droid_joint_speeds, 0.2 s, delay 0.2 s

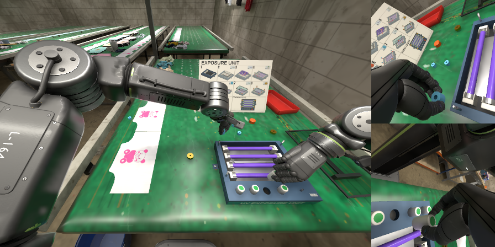R joints 80 94 -71 130 136 -81 -104, 304 -263 126, 26 25 -93, -67 74 1, 8, tips 12 25 104, 13 53 105, 6 38 52, -9 36 47, -18 35 43. L joints 116 4 -108 97 82 -49 61, 474 -146 131, 0 0 -100, -77 64 0, 10, tips 13 -27 104, 20 -49 105, 6 -50 105, -9 -36 47, -18 -35 42. Torso joints 594. Base. Head 0 42. Camera 137 -2 471, 74 0 -67, 0 -100 0

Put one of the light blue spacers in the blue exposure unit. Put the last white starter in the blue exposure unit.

[-0.28, 0.02, 0.19, 0.00, -0.01, 0.06, -0.07, 1.00, 0.000, 0.000, 0.000, 0.000, 0.000, 0.000, 0.000, 0.000, 0.000, 0.000, 0.000, 0.000, 0.000, 0.000, 0.000, 0.00, 0.00, 0.00, 0.00, 0.00, 0.00, 0.00, 1.00, 0.000, 0.000, 0.000, 0.000, 0.000, 0.000, 0.000, 0.000, 0.000, 0.000, 0.000, 0.000, 0.000, 0.000, 0.000, 0.000, 0.000, 0.000, 0.00, 0.00, 0.00]
